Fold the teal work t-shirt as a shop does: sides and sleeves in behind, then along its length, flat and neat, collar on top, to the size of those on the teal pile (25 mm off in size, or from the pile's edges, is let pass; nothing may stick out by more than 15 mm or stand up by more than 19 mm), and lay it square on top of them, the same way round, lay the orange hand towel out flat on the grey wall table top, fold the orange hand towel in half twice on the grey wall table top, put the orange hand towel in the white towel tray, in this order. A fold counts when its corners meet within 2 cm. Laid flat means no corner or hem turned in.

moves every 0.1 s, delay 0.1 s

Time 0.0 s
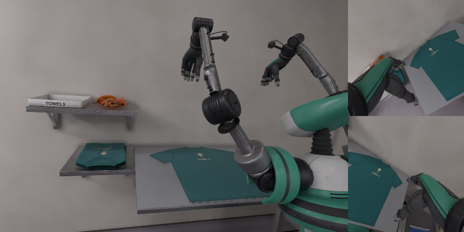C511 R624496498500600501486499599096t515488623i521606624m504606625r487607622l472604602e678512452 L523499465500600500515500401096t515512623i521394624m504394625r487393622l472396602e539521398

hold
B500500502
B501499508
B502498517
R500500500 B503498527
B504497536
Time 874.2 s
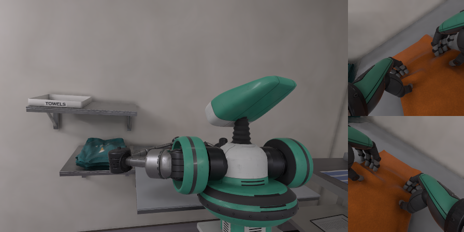C511 R557630528480598502479494597033t516525624i521572625m504575625r488572622l473573609e657591490 L523632522519598507511505401034t516475623i521427625m504424625r488427622l473426609e451591439

Rt499498501l500497500 Lt499509501i500497500m500498501r500495500
Rr500496500l500497500 Lt499509501r500496500
Rm500499501r500496500
Rt499498501l500498500 L500505500t499507500
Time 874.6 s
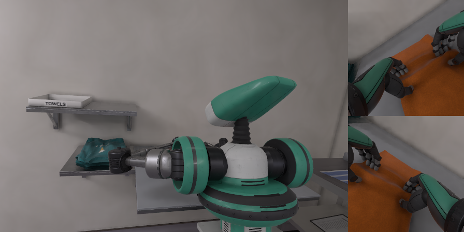C511 R557630528480598502479494597029t516527624i521570625m504572624r488569622l473569609e657591490 L523632521519598507511505401044t516482624i521423625m504423625r488422622l473420609e451591439

Rt499497501r500498500l500499500 Lt499499500i500501500m500501500r500505500l500504500
Rt499496500i500501500m500501500r500502500l500503500 Lt500492499i500503500m500502500r500507500l500506500
Rt499495500i500503500m500502500r500505500l500507500 Lt500487498i500505499m500503499
Rt499495500r500506500l500507500 L499504500t500486498i500506499
Rt499495501m500502501r499506500 Lt500492499m500503500r500503500l500502500
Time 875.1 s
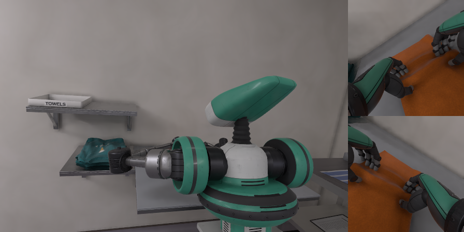C511 R557630528480598502479494597031t516525624i521571625m504572625r488569621l472571609e657591490 L523632521519598507511505401038t516478624i521425625m504424625r488426622l473425609e451591439

Rt499495501i500502500r499505500 L500504500t500498500i500502500r500504500l500503500
Rt500500501i500501501r499498500l500496500 Lr500504500l500504500
Rt500505499i500498500m500500501r500495500l500495500 Lt499502501r500504500
Rt500510498i499495499m500498500 L500505499r500504500
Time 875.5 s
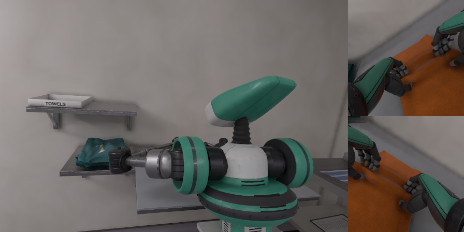C511 R557630528480598502479494598035t515523624i521573625m504573625r487573621l472575609e658591490 L523632522519598507511505401028t516471623i521429624m504427625r488429622l473428609e451591439

Rt500511498i500494499m500497500r500496500l500497500 Lt499503501i500499501l500501500
R500504500t501514497i500493499m500496499 Lt500499500i500502500m500502500l500501500
Rt501512497i500493499m500496499r500497500l500498500 Lr500503500l500502500
R500504500t501513496i499491498m500495499r500497500l500498500 Lt500493499i500505499m500503500
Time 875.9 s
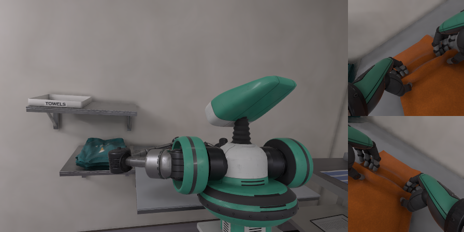C511 R557630528480598502479494597021t516533622i521567625m504570624r487569621l472569609e657591490 L523632522519598508511506401028t516471623i521429625m504428625r488431622l473430609e451591439

Rr500496500l500497500 Lt501488497i500507499m500505500r500503500
R500505499t500508497i500493498m500496500l500497500 Lt502480494i499511498m500507499l499501500
Rt500506498m500497500r500497501l500497500 Lt501480492i499511497m500508498r500504500l499502500
Rt501512496i500491498m500495500r500497501 Lt501483493i499511497m500508498r500504500l500504500
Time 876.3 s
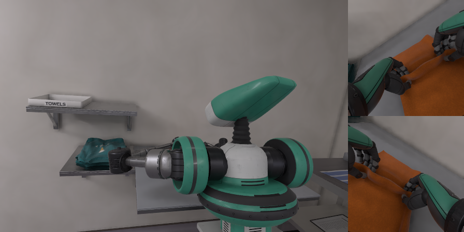C511 R557630528480598502479494597008t516542620i520563624m504565623r488565621l472567609e657591490 L523632522519598508511506401012t517461621i521437624m504432624r488433622l473432609e451591439

Rl500498500 Lt501487495r499504500
Rt502517492i499487496m500494498r500497500l500498500 Lt501484493i500512497m500506499r499504500l500503500
Rm500494498r500497500l500497500 Lt501483492i500513496m500506499r500504500l500503500
Rt502519491i499485495m500493498r500497500 Lt502481491i500514495m500506498l500503500
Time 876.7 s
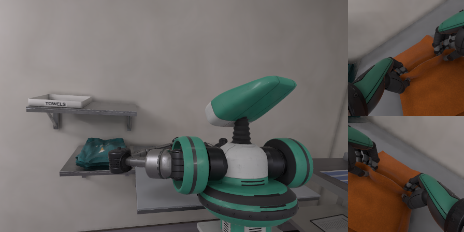C511 R557630528480598502479493597005t517543620i521562624m504563624r488563622l472564609e657591490 L523632522519598508511506401004t517457620i520438624m504437623r487437621l473435609e451591439

Rt502519491r500497500 Li500515495m500507498r500503500l500503500
Rt502520490i500484495m500493498l500499500 Lt502480490r500503500
Rm500493498r500497500l500498500 Li499516495
R501504499i500483494m500492498 Lt501479490m501507498l500501500
R501505499t502521490r500497500 Lr500502501l500501500
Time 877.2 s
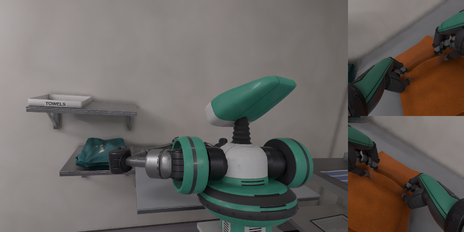C511 R557630528480598502479493597003t516544621i521562625m504561624r488560621l472560609e657591490 L523632522519598508511506401003t517457621i520438625m504440624r488441621l473439609e451591439

Ri499483494 Lt502478489i500517494m501507498r500503501l500502500
Rt502522489m501492497l500499500 Li500518494m500508498l500502500
Ri499482494r500497500 Lt502478489r500505498
Rl500498500 Lm500508497r500505498l500501500
Lt501476488i499518493l500501500
Rt503523488i499482493m500492497r500496498 Lm501508497
Rr500496498 Ll500501500
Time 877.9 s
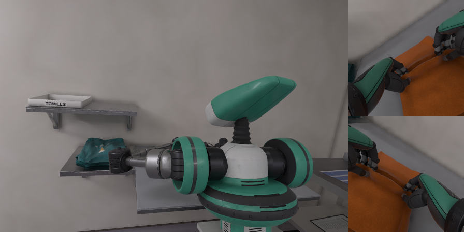C511 R557630528480598502478493597003t516543621i520561625m504560624r488557621l472558609e657591490 L523632522519598508511506401002t518456622i521439625m504441624r488445621l473442609e451591439

hold
Li498519493l500501500
Rt503521490i500483494r500498500 Lt501476488
R501504500495500499500t501514495i500487496m500495499r500499500 L500505500495500499500t500482492i499516495m500506498r500501500l500499500
R501503501490500499500t501511496i500489496r501500500 L499504501490500498500t499497499i501507498m500501500r500497501l500496500
R500503501487500498500t500506497i500491497m500497499r500501500l500501500 L499504502487500498500t498510502i501500499m500497500r500493501l500494500
R500503501486500498500t500498501i501495499m500499500r500503500l500504500 L499504501486500498500t497510503i500501500m500498501r500494501
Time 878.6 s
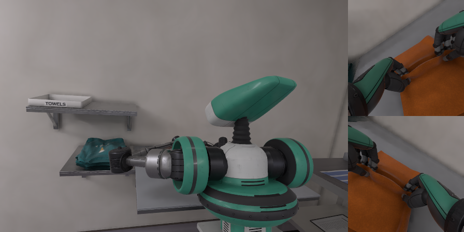C511 R557630528480598497478499598003t516543622i520562626m504560625r488556621l472558609e657590491 L523632522520598503511500401003t517457622i521439626m504441625r488445621l473442609e452590440

R501503500487500498500t499486502i501504500m500506501r500510501l500509500 L500504499487500498500t497516502i500495500m500492501r499488501l500493500
R501503498489501498500t499485502i500505500r500510501l501508500 L500503498489500499500t498515501i500494500m500491501r499487501l500493500
R501503497492501499500t499486501i500507500m500507501r500510501l501507500 L500503498493500499500t499512500i500493500m500491501r499487501
R500503498497500500500t499494500i500505500m500506501r500508501l500504500 L500504499t500503500i500495500m500493502r500489502
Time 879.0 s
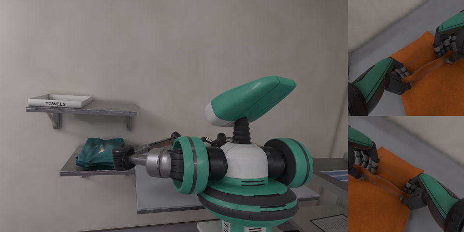C511 R558629528483597481479515597016t515532624i521563625m504563624r488562621l472565609e654589493 L523631521523596487511484402022t515473625i521436625m504437624r488437620l473434609e454589444

R501505499503500500500t500499500m500505501r500507501 L499505499503500500500t501497500m500494502
R501506498509500501500r499506501 L499506498509500501500t501495500
R501506497513500502500t500501500m500504502 L500507497513500502500m500495502r499494502
R501507497514500502500t500501500 L500507497514500502500t500496499i499500500m500497501r499500501l500504500
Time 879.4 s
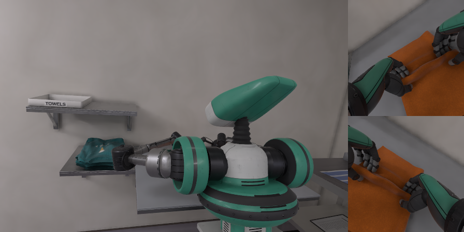C511 R558629527483597485479511597026t515526624i521567625m504566624r488567621l472569609e655590492 L523631520522597491511488401027t515474625i521432625m504433624r488431621l473431609e453590442

R500507498513500502500t500503500m500502501r500498501l500496500 L500507497513500502500t501492498i500503499m500501500r499506501
R500507499511500502500t501507499i500497500m500500501r500495501 L500507498511500501500t501489497i500505499m500502500
R500506499507500501500t501511497i500495499m500499500 L500507499507500500500t501490498i500505499m500502500r500505500
Rm500499500r500496500 L500506500
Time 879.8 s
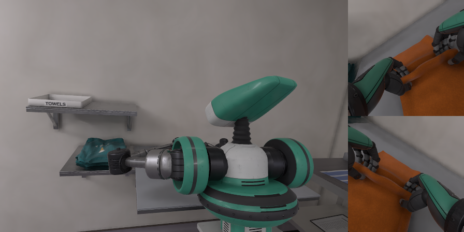C511 R558630526479598504479492597024t515528624i521567625m504566625r487567622l472566609e658592490 L523632520519598510511508401019t516468623i521434625m504433624r487434622l473435609e450592437

Rt500504499m500499500r500496500l500498500 Lt500497500m500501500r500503500
Rt499500501i500499500 Lt499500500i500501500r500503500l500501500
R500505500t499498501 Lt499502500r500504500l500502500
Rt499498501m500501501 Lt499503501i500500501
Rt499497501r500497500l500499500 Lt499504501r500502499
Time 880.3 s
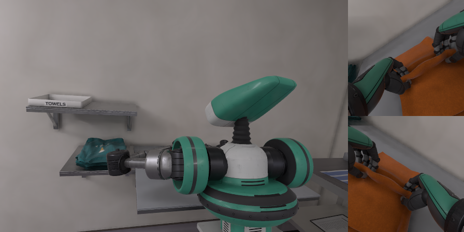C511 R558630527479598507479489597015t516535623i521564625m504564624r487563622l472564609e658592489 L523632520519597513511511401014t516464622i521436625m504435624r487436622l473436609e450592436

Rt499501500i500499500m500500501 Lt499500501i500501500r500502499
R500505500i500498500 L500505500t499497499i500503499m500501500
R500505501t500506499i500496499m500499500 L499505501t500492498i500505498m500503500
Rt501512496i499493498m500497499l500499500 L499505502t500488496i500507498m500504499l500501500
R500505502t501519493i499489497m500495498r500498499 L499504502t501482493i500511497m500506499r501503499
R500505502t501518493i499489497m500495499r500497499l500498500 L499504502t501480491i499513496m500507498
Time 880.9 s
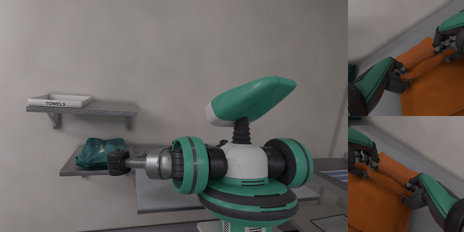C511 R558630527479598507479489597009t516539622i521561624m504563624r487561622l472562609e658592490 L523632521519597512511510401008t517460622i521438624m504437624r487437621l473437609e450592437

Rt502522490i500486495m500493498 Lt502478490i499514495m500507498r500503500l499501500
R500504501t503523489i500486495m500493498 L499504501t502478489i499514495m500507498r500502500
Rt503524488i499485494r500497500l501498500 L499504501t502477489i500515495m500507498l500502500
Rt503524488m500493497 Li500516495m500508498r500502499
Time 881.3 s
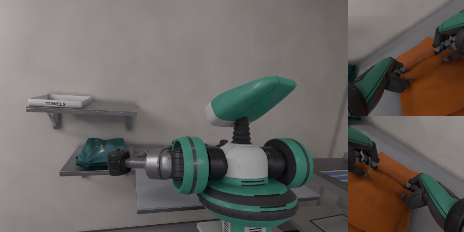C511 R557630528479598507479489597005t516541622i522560624m504560624r487559621l472561609e658592490 L523632521519597512511510401005t517458621i521438624m504438624r488439621l472438609e450592437

R501505501i499484494 L499505501l500502500
Rt503524488m501492497l500499500 Lt502476488i499517494m500508497r500502500l500502500
R501505500m501492498r500498500 Lm501508497r500501500l500502500
Rt503525488r500498500
R500505500i499483494r500498500l500499500 Lm501509497r500502500
Rm500492497 Lr500501500
Rr500497500l500499500
Rt503526487i498483493m500491497l500499500 L500504500t502475488i498517494r500502500l500501500
R500504500 L500503500
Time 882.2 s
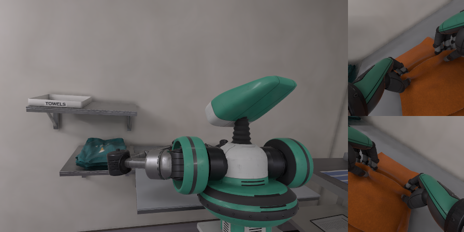C511 R557630528479598507479489597004t516541622i522560625m504559624r487557622l473558609e658592490 L523632521519597512511511401004t518458622i522439625m504440625r488441620l473442609e450592437

R500503500i498482493r501495498l500499500 L500502500
R501500500r501495498 L499498501t502475487i500518493l500501500
R501495500 L499494501t502474487i500519493m500509496r500502499
R501490501498501501500t504527486 L499489501499500501500
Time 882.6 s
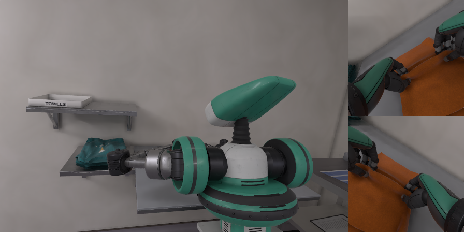C511 R558629528479598506479489597004t515541622i520560625m504559625r488554621l472557609e658592490 L523631521519597512511510401004t517458622i521439625m504440625r488442621l473443609e450592437

R500486501m501491496l500499500 L500485500499500501500r500502500
R500483501 L500483500499500500500m500510496
R500483501499500500500 L500483500499500500500l500501500
R500483501498500500500 L499483500499500500500r500502500
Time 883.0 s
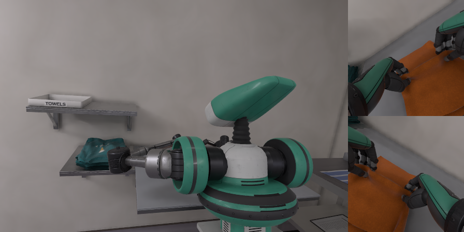C511 R558624528478597505479491597004t515541622i519560625m504559625r488553621l472556609e658590490 L523626521519598511511509401003t518458622i522439625m504440625r488444621l473443609e450590438

R500483501 L500482500499500500500
R500483501 L500483500498500500500t502473486
R500483501499500499500 L500483500r500502499
R500483501498499499500 L500483500498500500500
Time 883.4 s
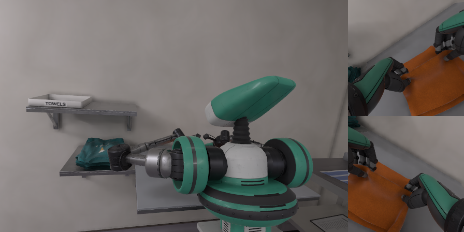C511 R558617529478598503479492598004t515541622i519560625m504559625r488553621l472556609e657588491 L523619522519598509511507401003t518458623i522439625m503441625r488445620l473444609e451588439

R500483501 L500483500
R500483501499499500500 L500483500498499500500
R500483501499499500500e499490503 L500483500
R500483500498499500500 L500483499499499500500e501491504
